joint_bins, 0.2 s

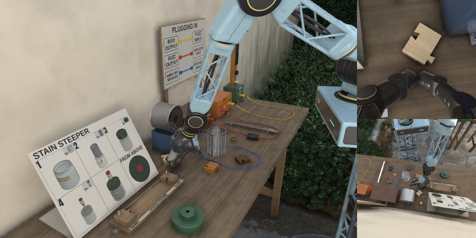R joints -32 55 -25 115 10 -4 130, 717 40 29, 36 -25 -90, -51 -86 3, 0, tips 0 -12 176, 30 125 157, 0 11 178, -30 124 157. Torso joints 650. Camera 452 1069 690, 21 -89 -40, -97 -22 -3

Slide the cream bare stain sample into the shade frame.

128 126 128 128 130 130 129 31 128 122 128 128 128 128 128 133 128 128 128 128 128
